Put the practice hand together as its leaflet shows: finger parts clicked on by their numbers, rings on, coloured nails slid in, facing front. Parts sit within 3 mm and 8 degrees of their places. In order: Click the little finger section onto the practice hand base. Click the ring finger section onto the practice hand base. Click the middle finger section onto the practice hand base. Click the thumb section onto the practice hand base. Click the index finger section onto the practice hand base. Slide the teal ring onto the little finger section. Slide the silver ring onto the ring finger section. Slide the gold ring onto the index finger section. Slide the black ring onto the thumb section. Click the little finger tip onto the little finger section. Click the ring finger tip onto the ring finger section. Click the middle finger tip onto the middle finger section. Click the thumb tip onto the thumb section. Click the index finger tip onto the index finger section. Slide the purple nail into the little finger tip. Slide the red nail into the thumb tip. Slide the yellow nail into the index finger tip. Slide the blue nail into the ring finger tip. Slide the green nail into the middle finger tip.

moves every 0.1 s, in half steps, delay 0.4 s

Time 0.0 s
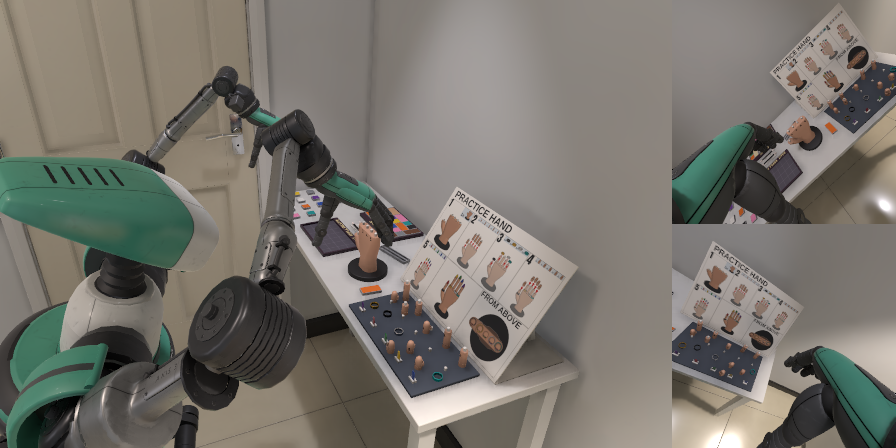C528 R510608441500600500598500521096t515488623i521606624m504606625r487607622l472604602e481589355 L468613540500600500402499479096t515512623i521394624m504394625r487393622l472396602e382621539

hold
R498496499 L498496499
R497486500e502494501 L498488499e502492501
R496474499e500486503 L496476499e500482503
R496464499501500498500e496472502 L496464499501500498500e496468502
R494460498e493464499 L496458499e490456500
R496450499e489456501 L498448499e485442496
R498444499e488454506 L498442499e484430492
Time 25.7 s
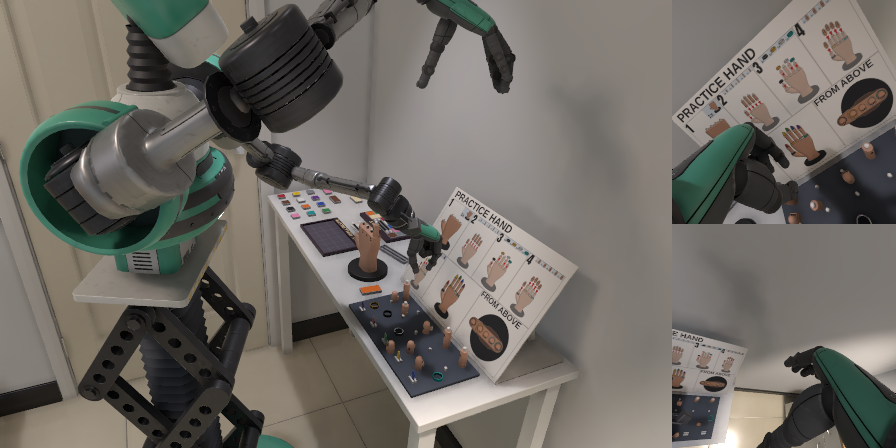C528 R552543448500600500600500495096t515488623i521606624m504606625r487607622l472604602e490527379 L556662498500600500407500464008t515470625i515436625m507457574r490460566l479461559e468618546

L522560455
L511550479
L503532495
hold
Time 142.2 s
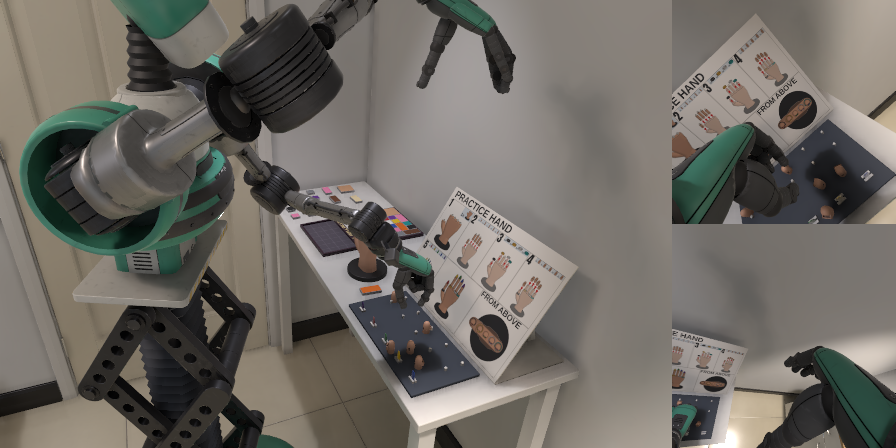C528 R552543448500600500600500495096t515488623i521606624m504606625r487607622l472604602e490527379 L546667466500600497402499480013t515473624i515433625m507457575r490460566l479461560e468628529

L500536500498500499500
L497516501
hold
hold
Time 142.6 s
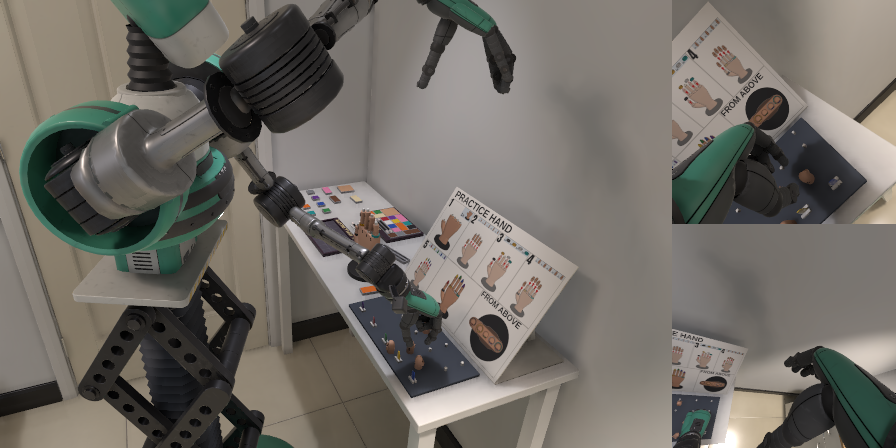C528 R552543448500600500600500495096t515488623i521606624m504606625r487607622l472604602e490527379 L549683455499600501402499482013t515473624i515434625m507457575r490460566l479461560e471629518

hold
L502506501
L503512502
L503516502501502498500
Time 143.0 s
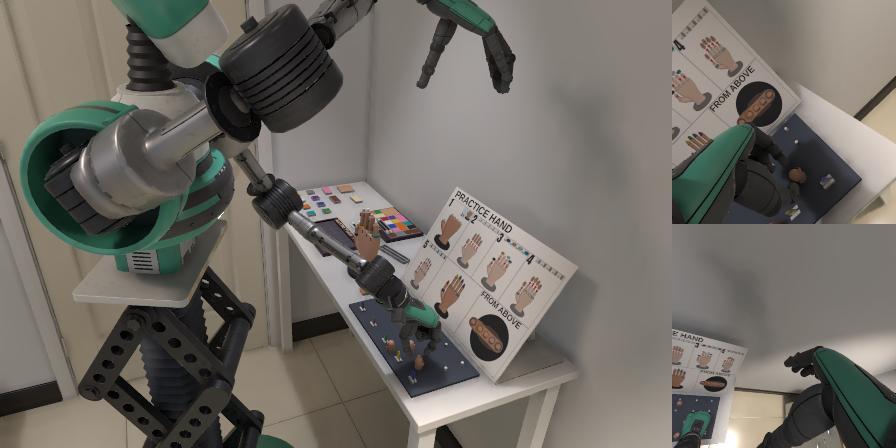C528 R552543448500600500600500495096t515488623i521606624m504606625r487607622l472604602e490527379 L549687455499600500402499482013t515473624i515434625m507457575r490460566l479461560e470630517

L502516501
L500512500500500500500
L500508500
hold
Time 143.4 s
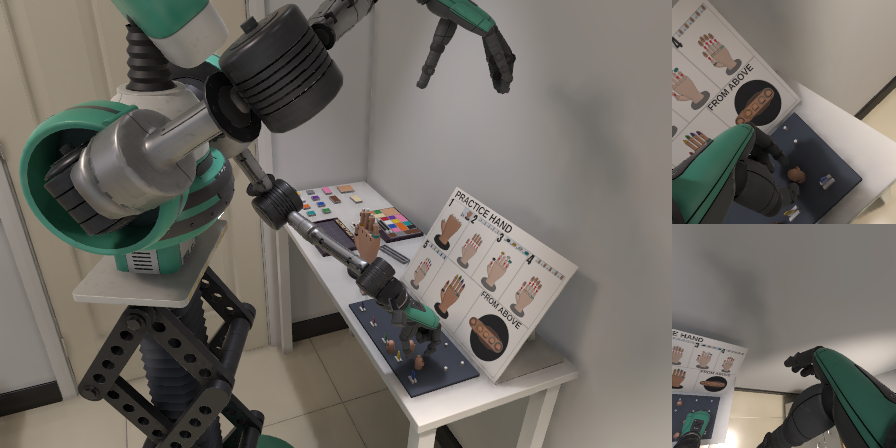C528 R552543448500600500600500495096t515488623i521606624m504606625r487607622l472604602e490527379 L549689455499600500402499482013t515473624i515434625m507457575r490460566l479461560e470630517

hold
hold
Lt500495500i500503500
hold
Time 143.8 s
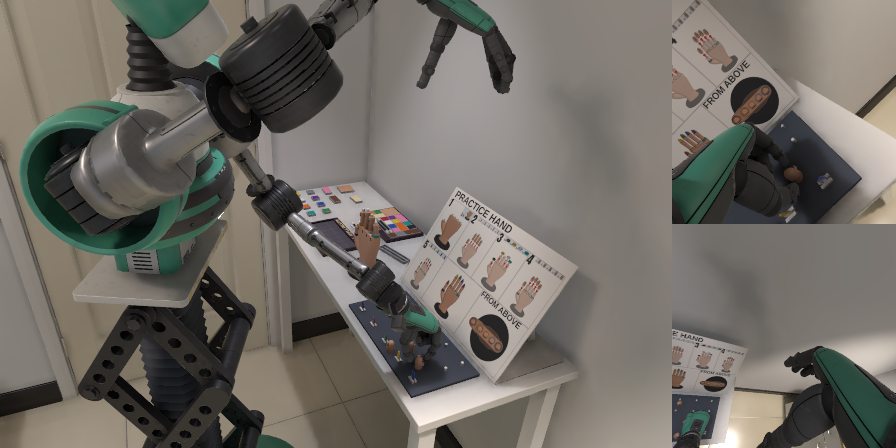C528 R552543448500600500600500495096t515488623i521606624m504606625r487607622l472604602e490527379 L550691455499600500402499482013t515473624i515434625m507457575r490460566l479461560e470630516

Li500503500
Lt500496500i500504500
Lt500497500
Lt500497500i500504500
Lt500496500i501504500
Li501504500
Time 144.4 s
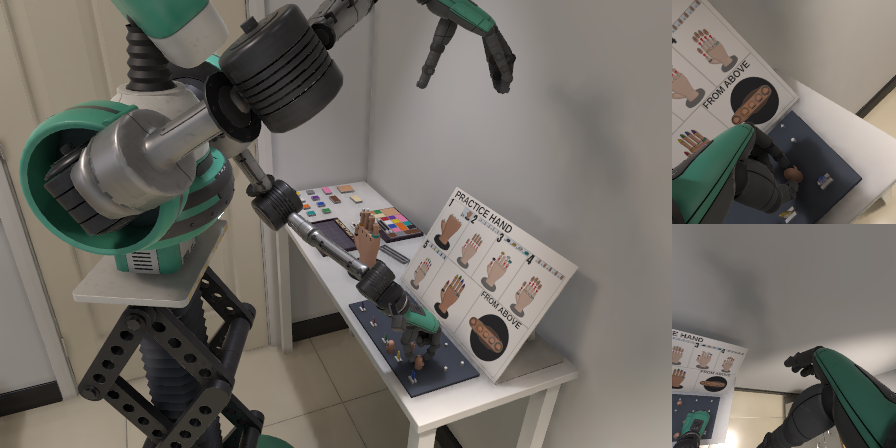C528 R552543448500600500600500495096t515488623i521606624m504606625r487607622l472604602e490527379 L550691455499600500402499482007t515469624i515436625m507457575r490460566l479461560e470630516

Lt499500500i500501500
Lt500495498i500505498m500500499r500500499l500500499
Lt501489496i501510496m500500497r500500497l501500497
Lt502486495i502513495
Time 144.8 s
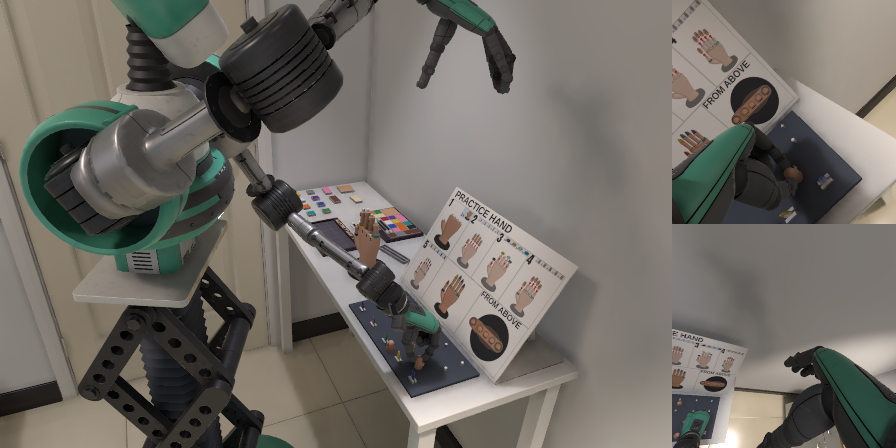C528 R552543448500600500600500495096t515488623i521606624m504606625r487607622l472604602e490527379 L550691455499600500402499482003t515466624i515439625m507457575r490460566l479461560e470630516

L500498500m500500497r500500497
L500492500m500500497r500500497l501500497
L500486500m500500497
L500484500m500500497r500500497
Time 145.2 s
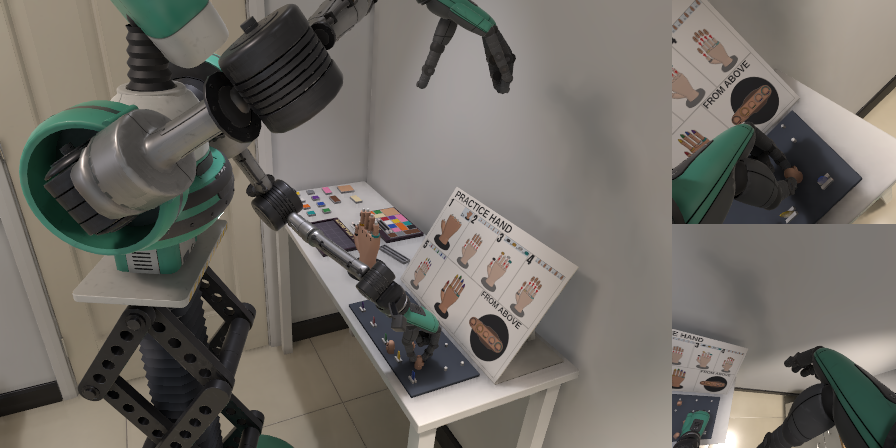C528 R552543448500600500600500495096t515488623i521606624m504606625r487607622l472604602e490527379 L550691455499600500402499482001t515465624i516441625m507457574r490460565l479461559e470630516

L500486500m500500497r500500497l500500498
hold
Lm500500497r500499497l500499498
hold
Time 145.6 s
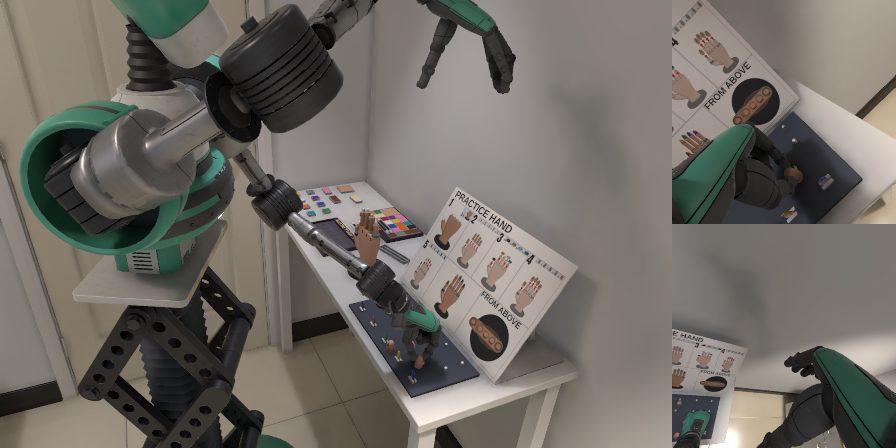C528 R552543448500600500600500495096t515488623i521606624m504606625r487607622l472604602e490527379 L550690455499600500402499482000t515464624i516442625m507457570r490460562l479461556e470630516

Lm500500497l500499499
hold
Lm500499498r499499499l500499499
L499488502500502500500
L497470505500506500500e505492522
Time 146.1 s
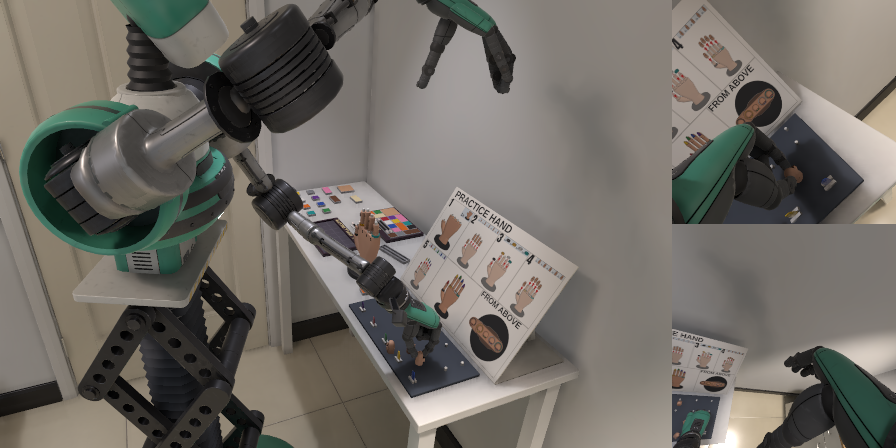C528 R552543448500600500600500495096t515488623i521606624m504606625r487607622l472604602e490527379 L550688455499600500402499482000t515464624i516442625m507456566r491459557l479460552e470630517

L494448520500518500500m500499499r500498499l500499500
L490432541500536500500
L487428561500554500500
L485432571500564500500
L484438576500570500500
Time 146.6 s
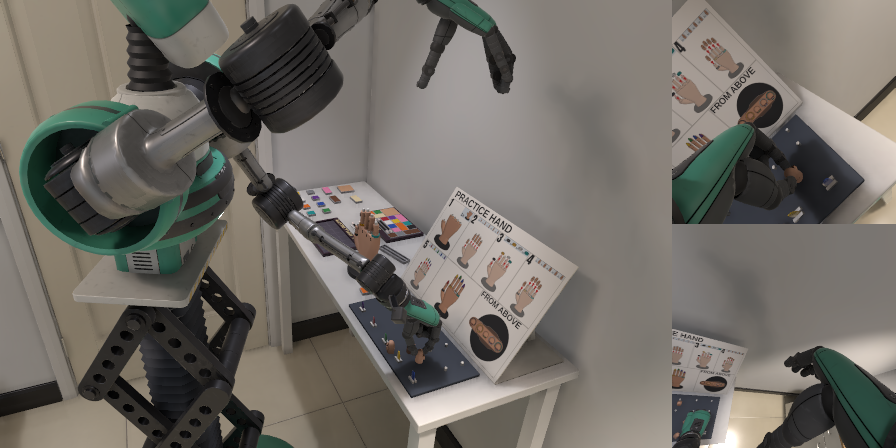C528 R552543448500600500600500495096t515488623i521606624m504606625r487607622l472604602e490527379 L550686456500600500401500484001t515464624i516442625m507455563r490459556l478459551e470630518

L485446578500572500500
L482452579499572502500
L484456580499572502500
L483458582497574501500
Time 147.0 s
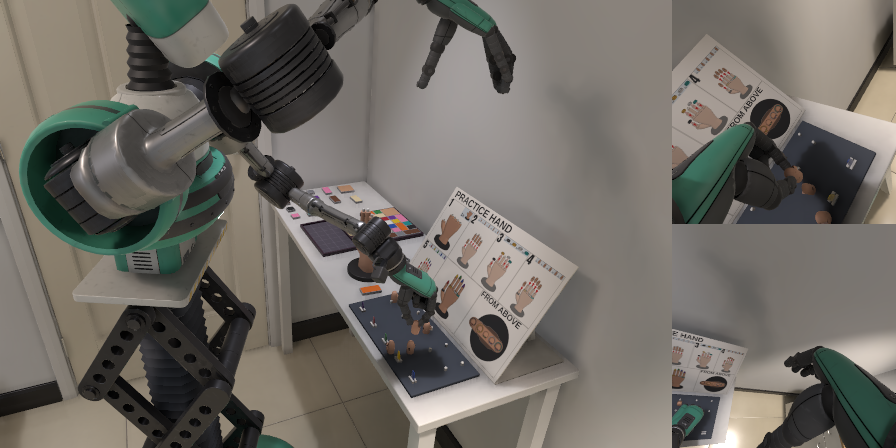C528 R552543448500600500600500495096t515488623i521606624m504606625r487607622l472604602e490527379 L547673466500600501401500516001t515464624i516442625m507455563r490457556l478458551e469623537

L484462583497574501500
L484466583497572501500
L485468581499572502500
L485470581499574502500
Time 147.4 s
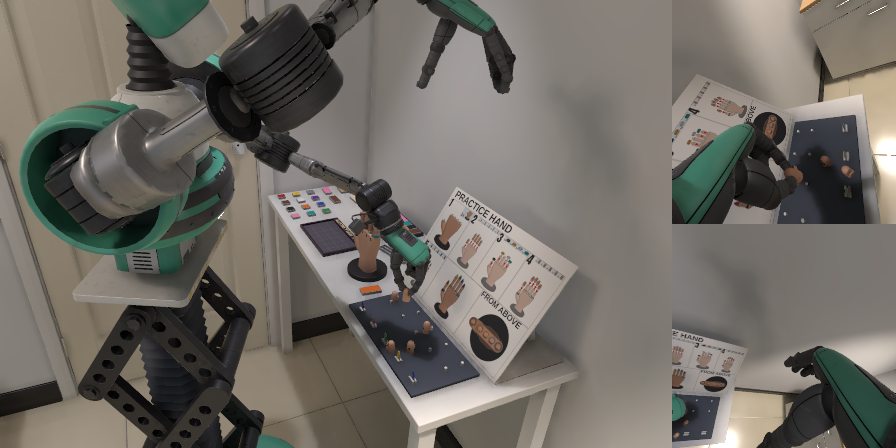C528 R552543448500600500600500495096t515488623i521606624m504606625r487607622l472604602e490527379 L544663482500600501420499561001t515464624i516442625m507455563r490457556l478458551e466608558

L485470581497574501500
L484472583497574501500
L484474583499574502500
L483478582499574502500
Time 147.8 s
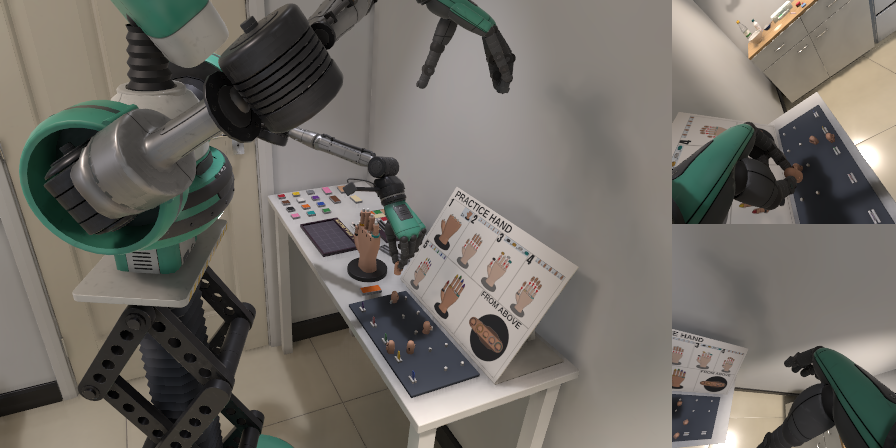C528 R552543448500600500600500495096t515488623i521606624m504606625r487607622l472604602e490527379 L540657498501600501459500591001t515464624i516442625m507455563r490457556l478458551e464596567

L483480582499574502500
L482484583501574503500
L483486582501576503500
L484488580502574501500
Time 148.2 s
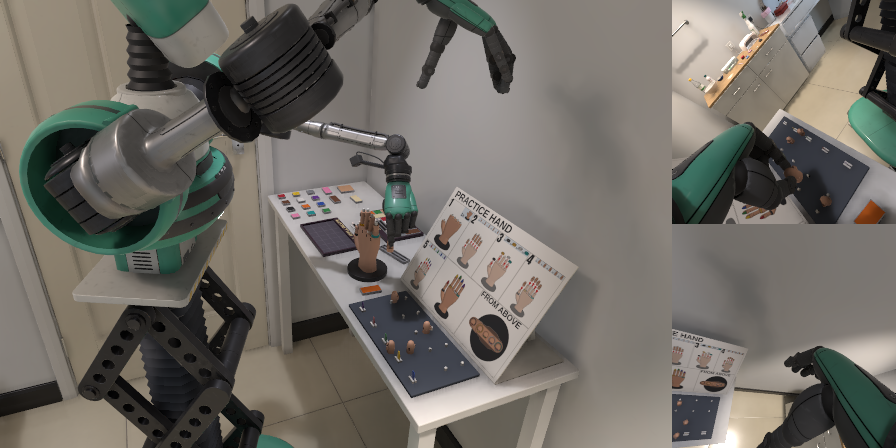C528 R552543448500600500600500495096t515488623i521606624m504606625r487607622l472604602e490527379 L537651514501600499509501600001t515464624i516442625m507455563r490457556l478458551e465593567

L485492578502572501500e527482491
L485500567502562501500e521476497
L488508552501548503500e516478498
L493512533501530503500e511486498
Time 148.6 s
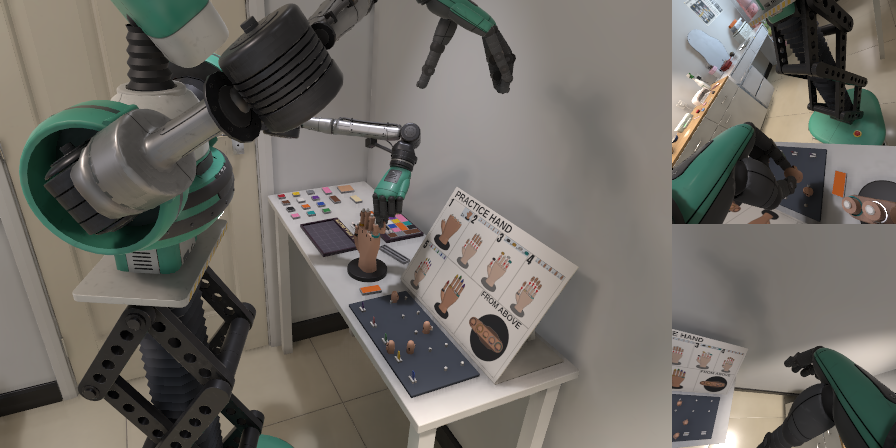C528 R552543448500600500600500495096t515488623i521606624m504606625r487607622l472604602e490527379 L534648531500600498557502582001t515464624i516442625m507455563r490457556l478458551e470593565

L496508517502514501500
hold
hold
hold
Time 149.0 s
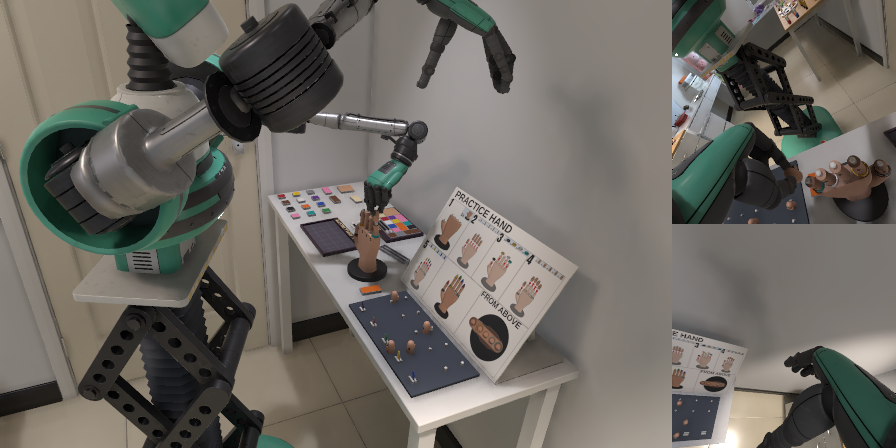C528 R552543448500600500600500495096t515488623i521606624m504606625r487607622l472604602e490527379 L531647544499600498586502552001t515464624i516442625m507455563r490457556l478458551e474589564

L506500499
L510500495
hold
L504498498
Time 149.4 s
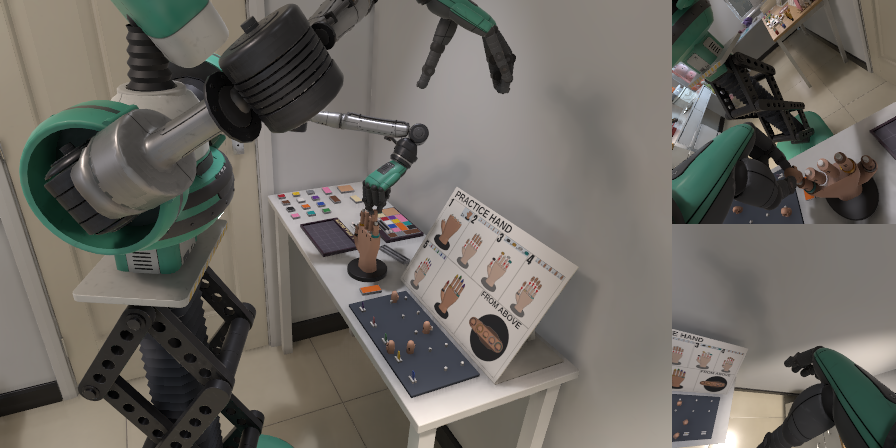C528 R552543448500600500600500495096t515488623i521606624m504606625r487607622l472604602e490527379 L531648546498600499589502546001t515464624i516442625m507455563r490457556l478458551e475588564

hold
hold
hold
L500502500
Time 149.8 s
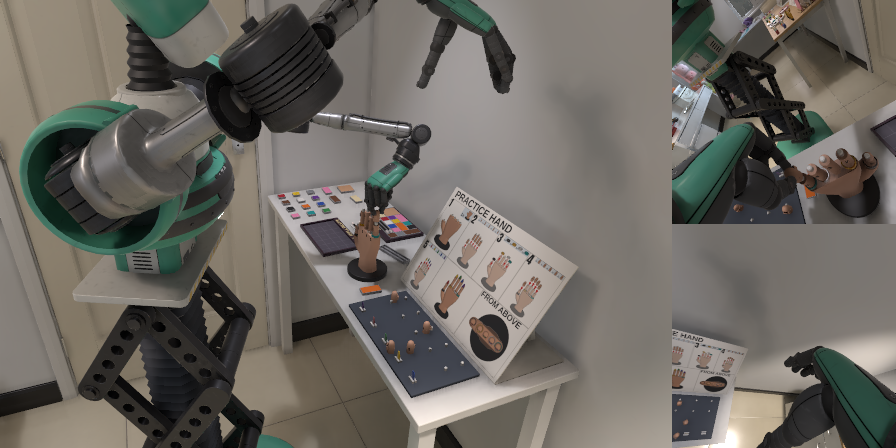C528 R552543448500600500600500495096t515488623i521606624m504606625r487607622l472604602e490527379 L532648545498600499589502546001t515464624i516442625m507455563r490457556l478458551e476588563

L500506500
L500510500
L500510500
hold
hold
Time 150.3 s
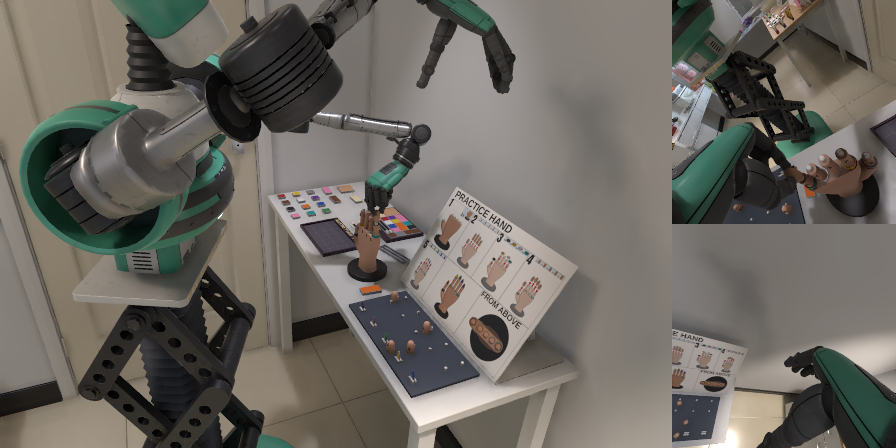C528 R552543448500600500600500495096t515488623i521606624m504606625r487607622l472604602e490527379 L532649546498600499589502546001t515464624i516442625m507455563r490457556l478458551e476588563

hold
L500510500
L500516500
L500522500
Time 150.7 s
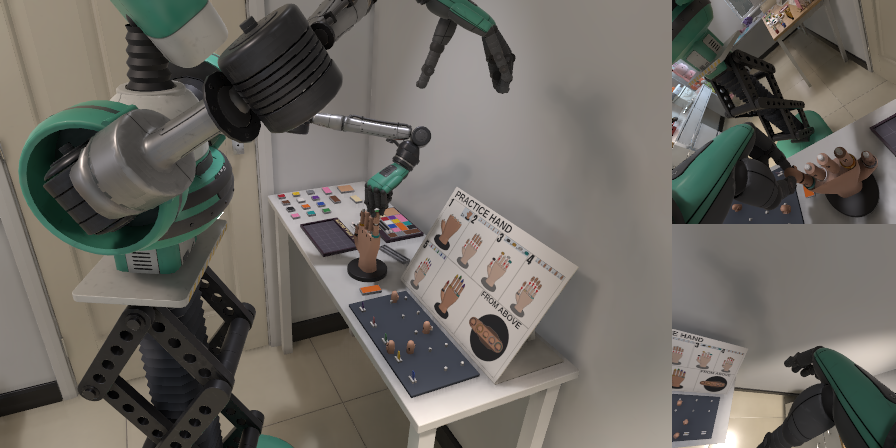C528 R551543448500600500600500495096t515488623i521606624m504606625r487607622l472604602e490527379 L532650546498600499589502546001t515464624i516442625m507455563r490457556l478458551e477589562

L500524500
L501524503
L501520503
hold
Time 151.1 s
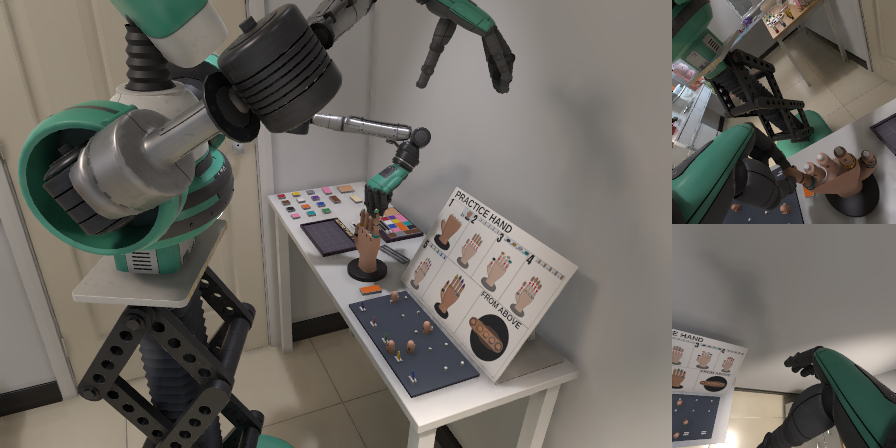C528 R551543448500600500600500495096t515488623i521606624m504606625r487607622l472604602e490527379 L532651545498600499589502546001t515464624i516441625m507455563r490457556l478458551e477589562

hold
L501512503
L501504503
L502498501
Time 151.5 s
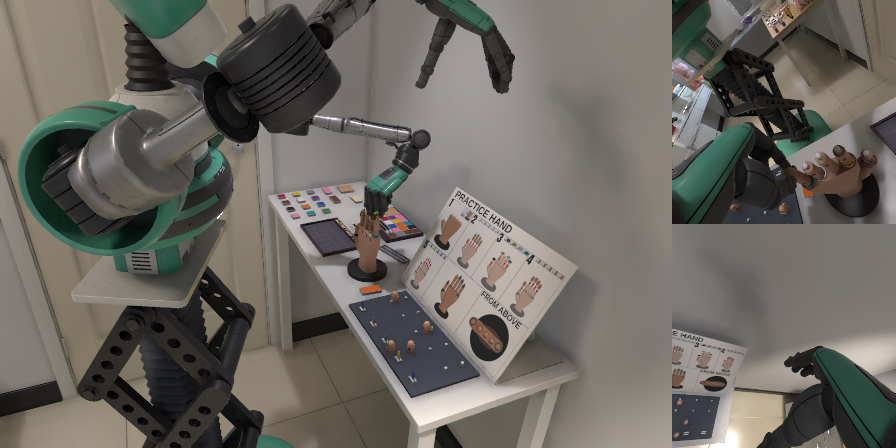C528 R551543448500600500600500495096t515488623i521606624m504606625r487607622l472604602e490527379 L532652545498600499589502546001t515464624i516442624m507455563r490457556l478458551e477589562

L500492500
L500492500
hold
hold
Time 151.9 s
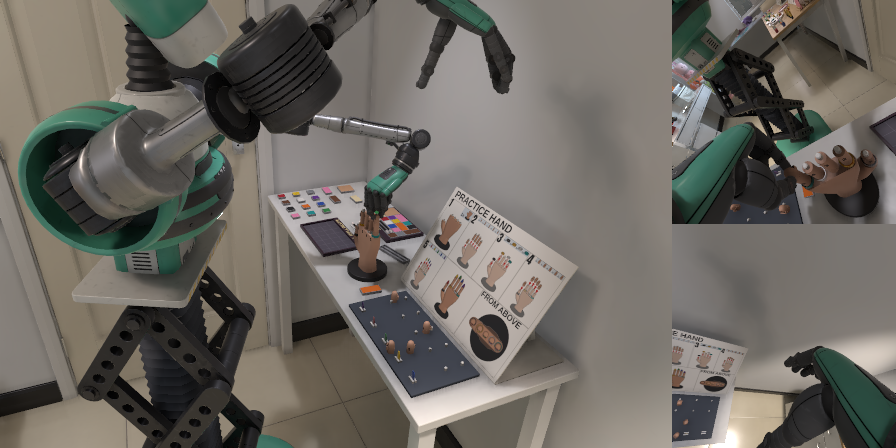C528 R552543448500600500600500495096t515488623i521606624m504606625r487607622l472604602e490527379 L532652545498600499589502546001t515464624i516441625m507455563r490457556l478458551e477589562

hold
Lt500494498i501507498
Lt500499500i500499500
Lt500501500
Lt500502500i500499500
Lt500502500i500498500
Lt500503500
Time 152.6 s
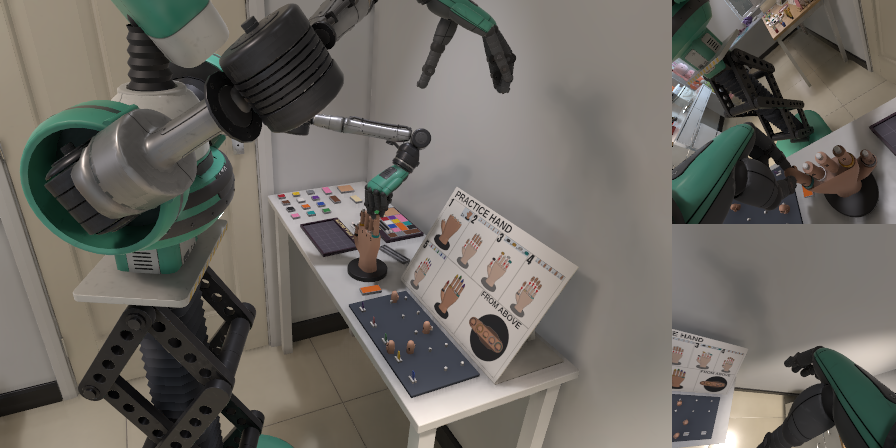C528 R552543448500600500600500495096t515488623i521606624m504606625r487607622l472604602e490527379 L532651546498600499589502546001t515464624i516441625m507455563r490457556l478458551e476589562

Lt500505500i499496500m500500502r500501502l500501501
Lt500505500m500502504r500502504l500502503
Lt500504500i499497500m499502508r500503505l501502506
Li500498500m499501504r500501506l500501504
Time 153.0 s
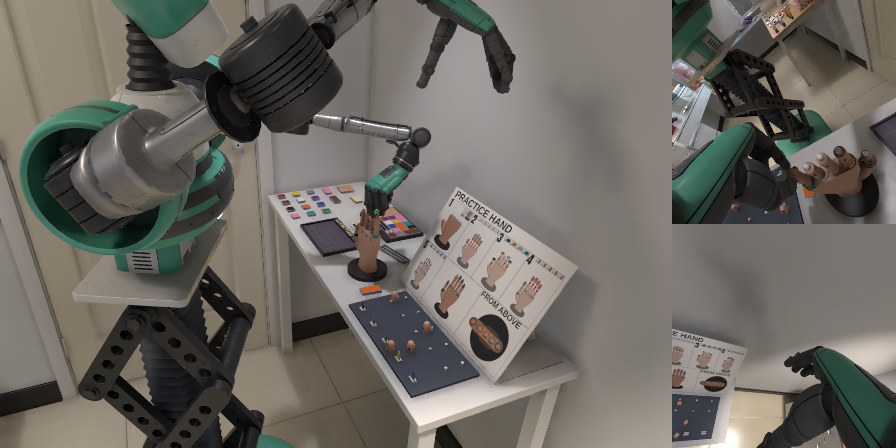C528 R552543448500600500600500495096t515488623i521606624m504606625r487607622l472604602e490527379 L532650546498600499589502546004t515466624i516439625m507455563r490457556l478458551e476589562

Lt500502500l500500502
Lm500500502r500500504l500500502
Lm500500502r500500502
L500498500m500500502r500500502
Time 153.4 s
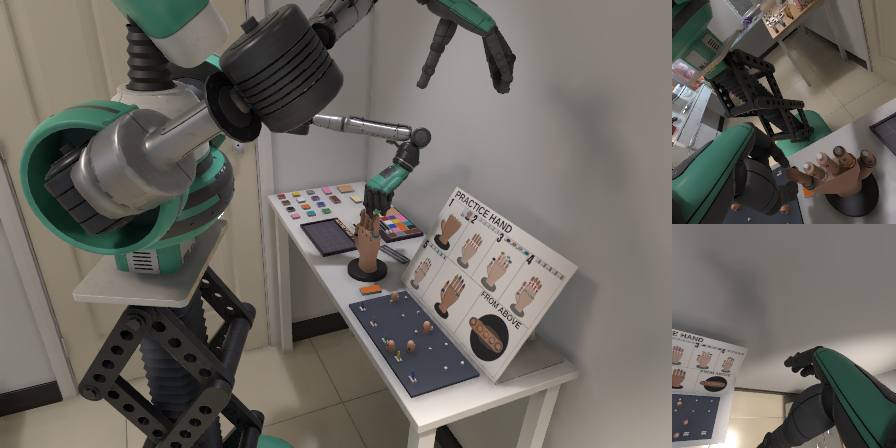C528 R552543448500600500600500495096t515488623i521606624m504606625r487607622l472604602e490527379 L532651546498600499589502546010t515471624i515435625m507456567r490459559l478460554e476589562

Lm500500502l501500501
Lm500500502r500500501l501500501
Lm500500502
L499490497500496500500i500499500m500500502l500501501
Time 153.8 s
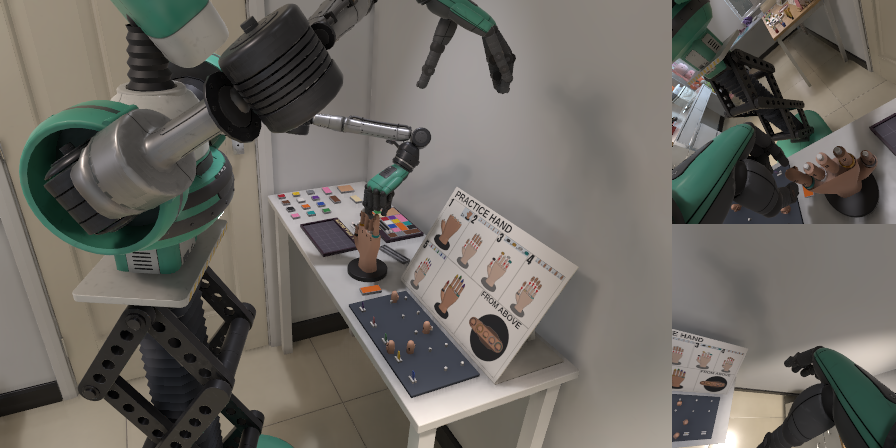C528 R552543448500600500600500495096t515488623i521606624m504606625r487607622l472604602e490527379 L532651546498600499589502546012t515473624i515434625m506457570r490460565l478460558e476589562

L498476492500492500500m500500502
L500472474500476500500
L502484449500454500500
L504500428500438500500i500501500
L505510420500430500500
L505516420500428500500
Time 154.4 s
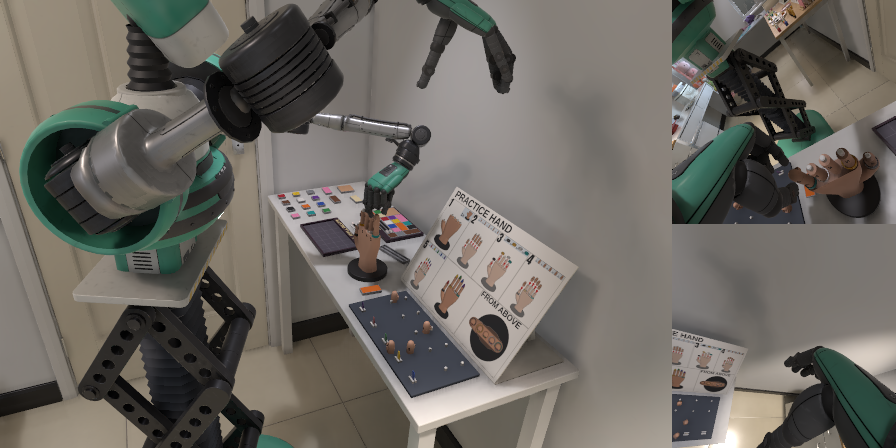C528 R552543448500600500600500495096t515488623i521606624m504606625r487607622l472604602e490527379 L532648545498600499587502548013t515473624i515433625m506457573r490460566l479461559e476589563

L505520420498426499500e465496520
L505522420498428499500
L503524418499428497500
L503526418500428500500
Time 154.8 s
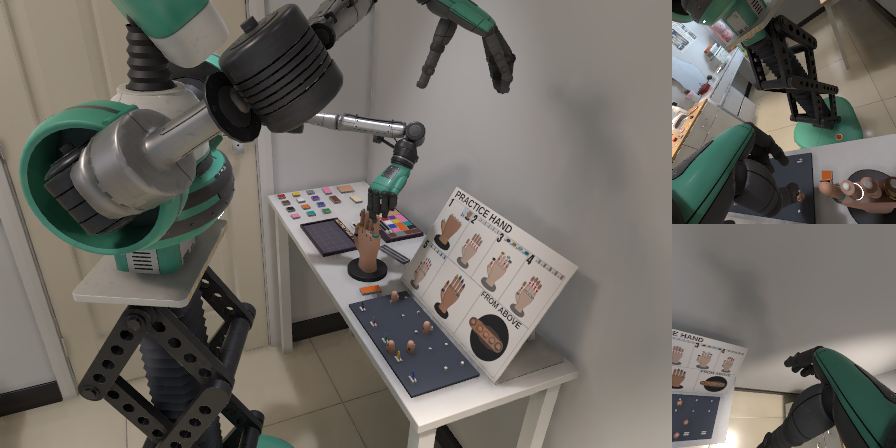C528 R552543448500600500600500495096t515488623i521606624m504606625r487607622l472604602e490527379 L533648532499600499564501577013t515473624i515433625m506457574r490460566l479461559e472589565

L505528420500428500500
L505532420501428498500
L503536418499428497500
L502538420499428497500
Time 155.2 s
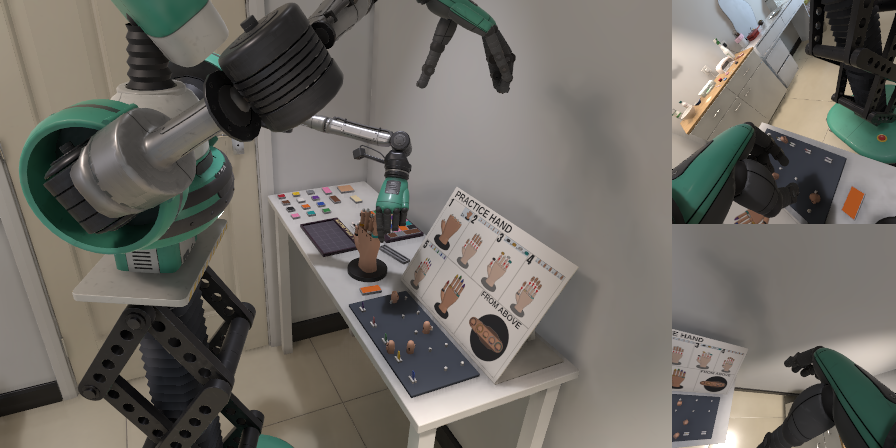C528 R552543448500600500600500495096t515488623i521606624m504606625r487607622l472604602e490527379 L534652516499600500519500598012t515473624i515433625m506457574r490460566l479461559e466589569

L505538420499428497500
L503542418499430497500
L503546418501430498500
L505552420501430498500
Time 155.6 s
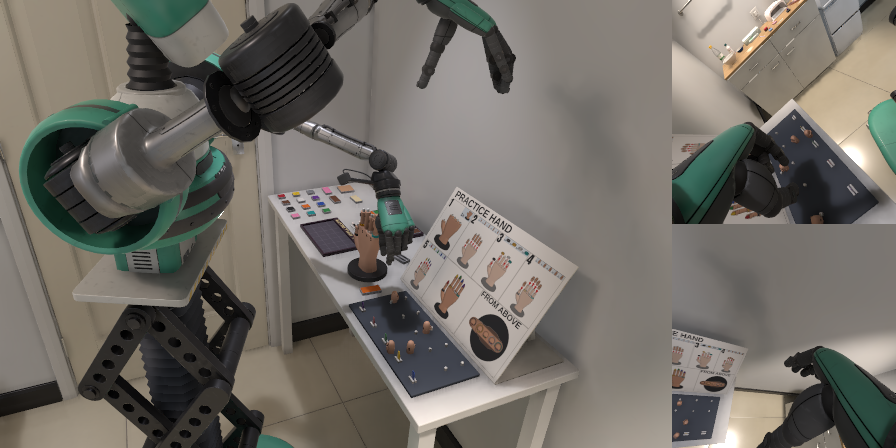C528 R552543448500600500600500495096t515488623i521606624m504606625r487607622l472604602e490527379 L534658501499600501470499595012t515473624i515433625m506457574r490460566l479461559e462590569

L507556423501430498500
L505562429499436497500
L505568441502446497500
L502566456502460497500
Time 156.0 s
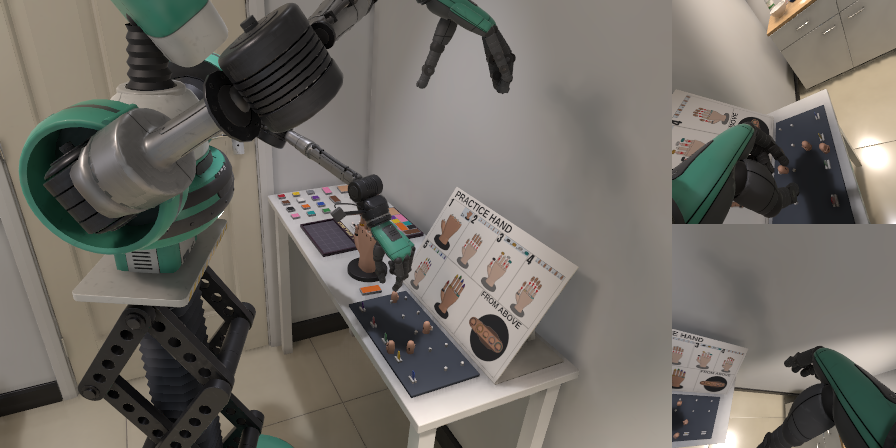C528 R552543448500600500600500495096t515488623i521606624m504606625r487607622l472604602e490527379 L535667485498600501429498570012t515473624i515433625m506457574r490460566l479461559e464599564

L502558475501476498500
L499540490501490498500
hold
L500504500
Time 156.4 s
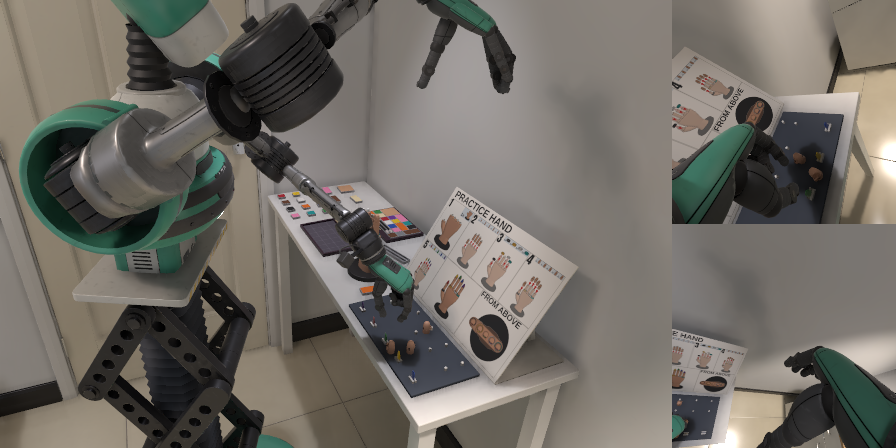C528 R552543448500600500600500495096t515488623i521606624m504606625r487607622l472604602e490527379 L536678471499600500406499534012t515473624i515433625m506457574r490460566l479461559e465617549

hold
hold
hold
hold
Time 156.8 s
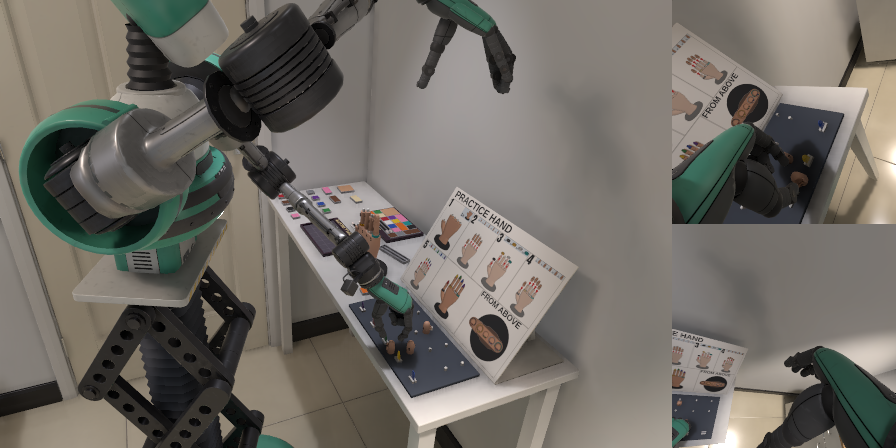C528 R552543448500600500600500495096t515488623i521606624m504606625r487607622l472604602e490527379 L536687467499600500403499523012t515473624i515433625m506457574r490460566l479461559e464622543

L499510502500498500500
L499520502
L499524502
L500518500
L500512500
L502508501
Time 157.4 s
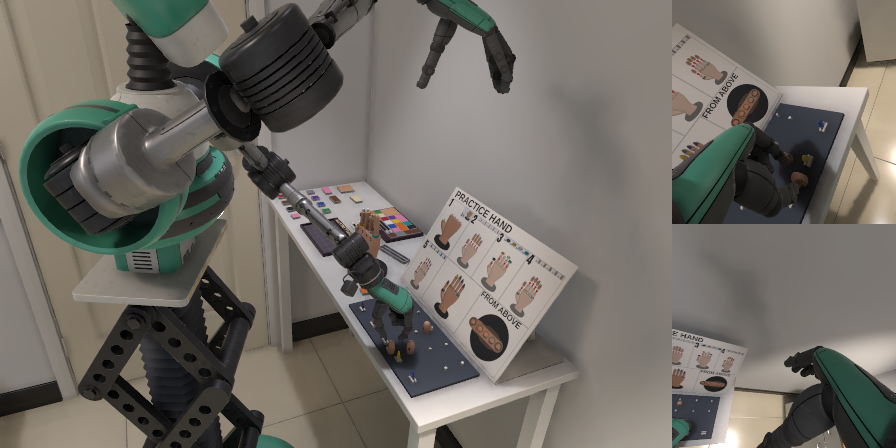C528 R552543448500600500600500495096t515488623i521606624m504606625r487607622l472604602e490527379 L536687467500600500403499523012t515473624i515433625m506457574r490460566l479461559e464623542

hold
L500500500
hold
Lt500497500i500504500
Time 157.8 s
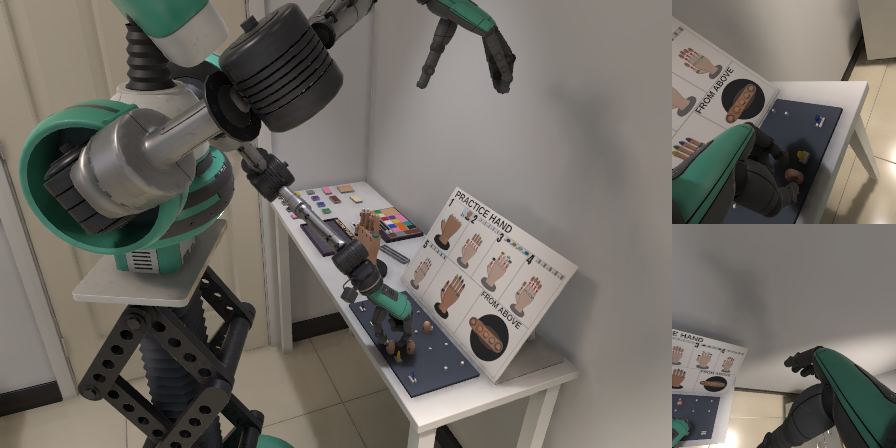C528 R552543448500600500600500495096t515488623i521606624m504606625r487607622l472604602e490527379 L536691467499600500403499523012t515473624i515433625m506457574r490460566l479461559e463624541

hold
Lt500497501i500504500
Lt500497501i500505500
Lt500497500i500505500
Lt500495500i500505500
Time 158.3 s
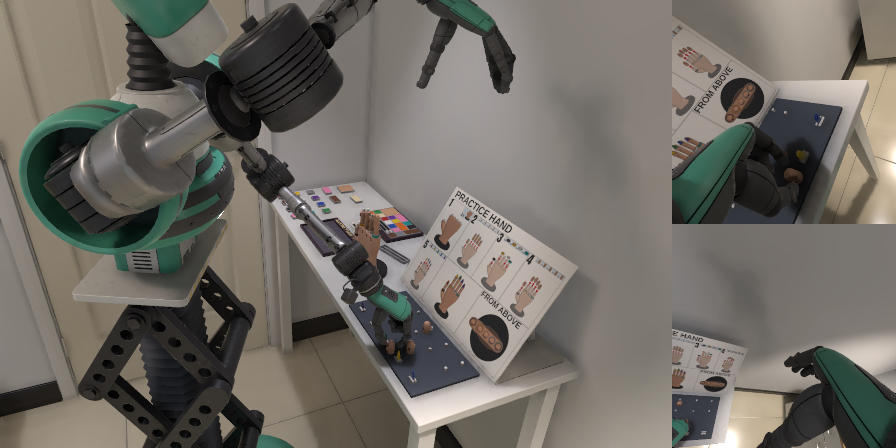C528 R552543448500600500600500495096t515488623i521606624m504606625r487607622l472604602e490527379 L536692467499600500403499523011t515472624i515435625m506457574r490460566l479461559e463624541

Lt500495500i501505500
Lt500498500i500501500
Lt500496498i501506498
Lt501490497i502511496m500500497r500500497l501499498
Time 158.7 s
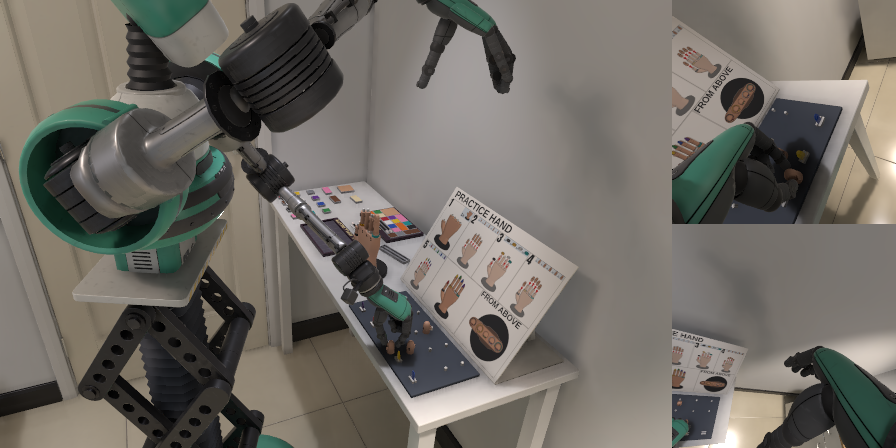C528 R552543448500600500600500495096t515488623i521606624m504606625r487607622l472604602e490527379 L536692467499600500403499523004t515468624i516440626m506457574r490460566l479461559e463624541

Lt501486495i502515494
Li502513495m500500497r500500497l501499497
L500496500t501485495i502514495m500500497r500500497l500500498
L500492500t502486495m500500497r500500497l500500498e506496506
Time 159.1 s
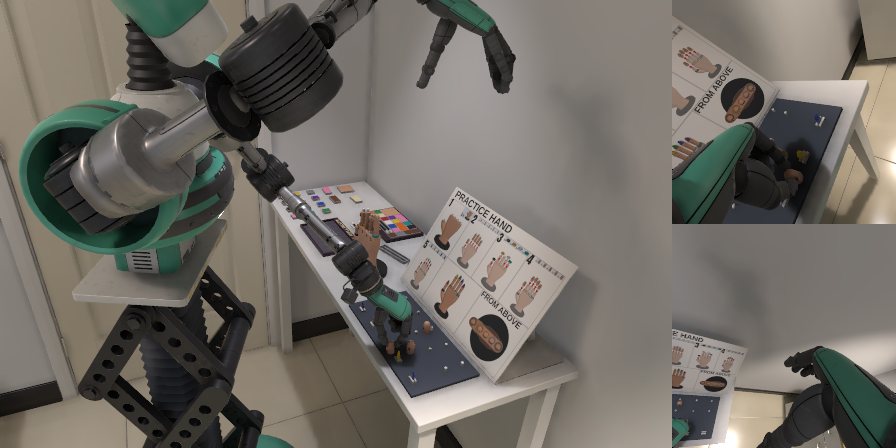C528 R552543448500600500600500495096t515488623i521606624m504606625r487607622l472604602e490527379 L536692467499600500403499523002t515467624i516442626m506457574r490460566l479461559e463624541

L500488500m500500497r500500497l500500498e507494507
L500484500m500500497r500500497l500499498
L498486499
L500492500t502486496m500500497r500499497l500499498
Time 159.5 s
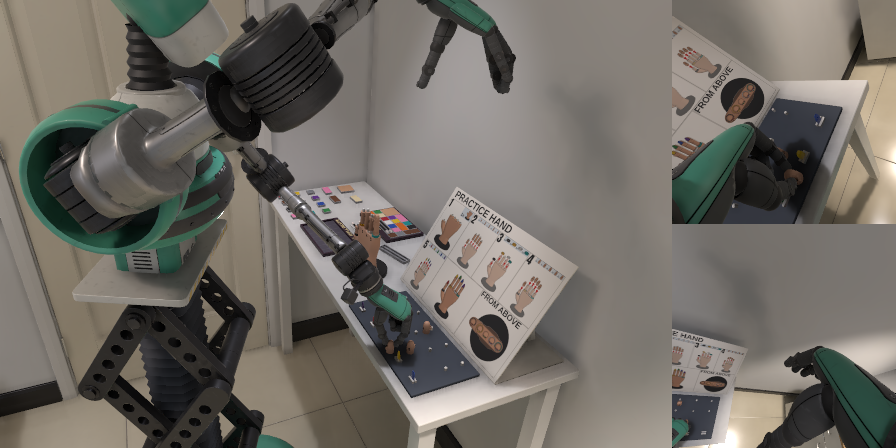C528 R552543448500600500600500495096t515488623i521606624m504606625r487607622l472604602e490527379 L536691467499600500403499523001t515466624i516443625m506457570r490460562l479460556e463624541

hold
Lm500500497l500499498
hold
Lm500499498r499499499l500499498
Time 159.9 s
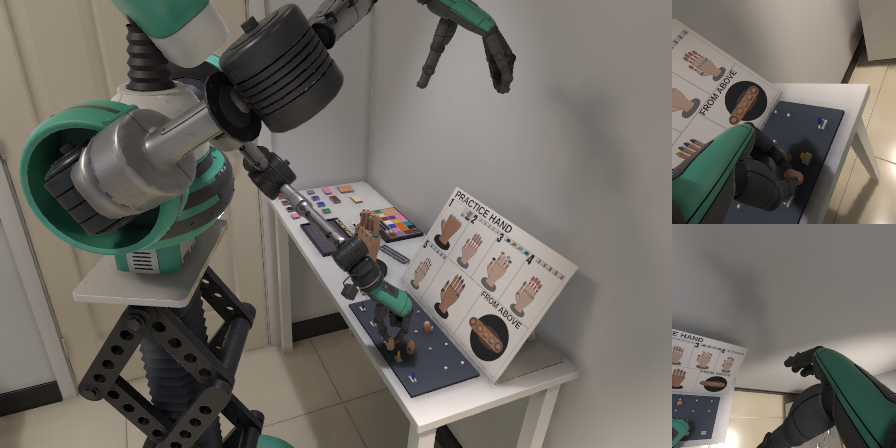C528 R552543448500600500600500495096t515488623i521606624m504606625r487607622l472604602e490527379 L536689467500600500403499523001t515466624i516443625m507456567r490460559l479459554e464623542

hold
hold
L499498497
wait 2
L500500500
hold
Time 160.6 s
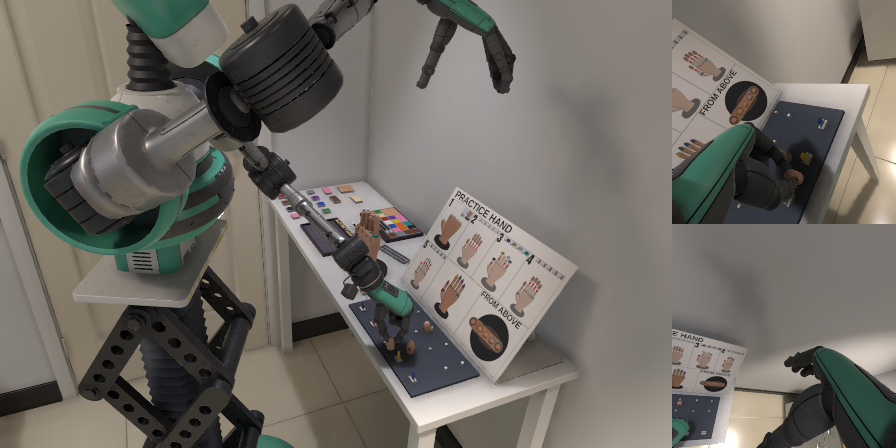C528 R552543448500600500600500495096t515488623i521606624m504606625r487607622l472604602e490527379 L536689468499600500403499523001t515466624i516443625m507455563r490458556l478458551e464623543

L500496500
L499478502
L498456506501498498500
L499430521501494498500
L498412537500492500500
L496406554500488500500
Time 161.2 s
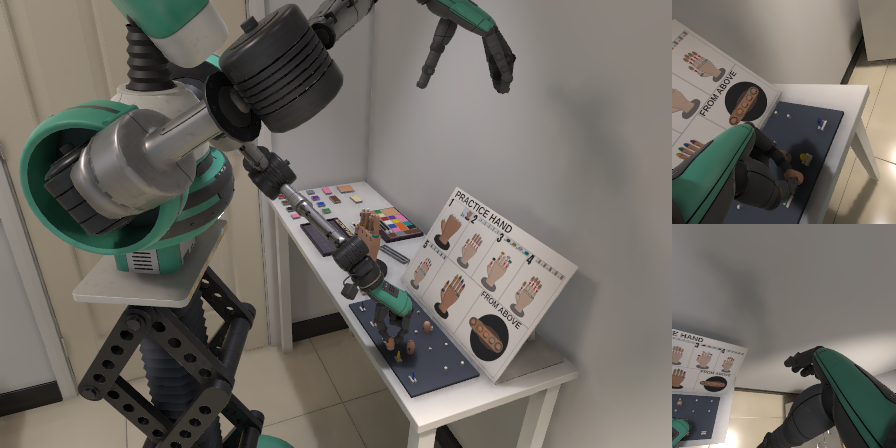C528 R552543448500600500600500495096t515488623i521606624m504606625r487607622l472604602e490527379 L536688467499600500403499523001t515466624i516443625m507455563r490458556l478458551e464623542

L494410568502484501500
L494418579502480501500e489450557
L493422584501480503500
L493430591502478501500
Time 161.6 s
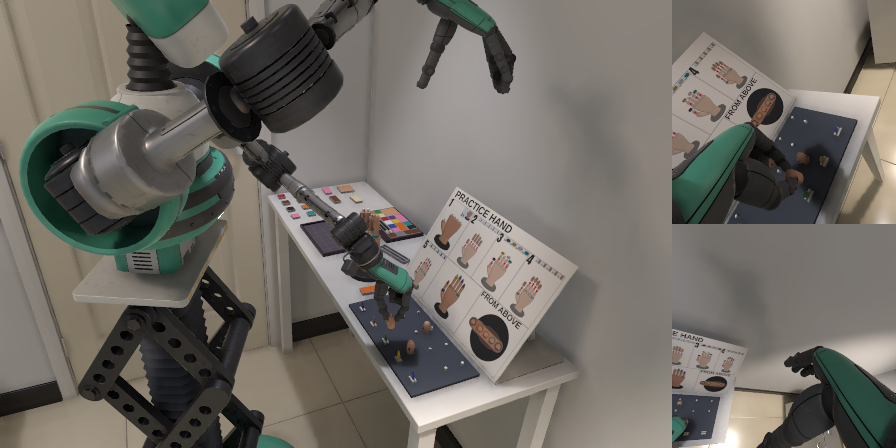C528 R552543448500600500600500495096t515488623i521606624m504606625r487607622l472604602e490527379 L536674472500600500402500519001t515466624i516443625m507455563r490458556l478458551e464619547

L493436596502478501500
L492444600502476501500
L491446602501474503500
L492452604501474503500
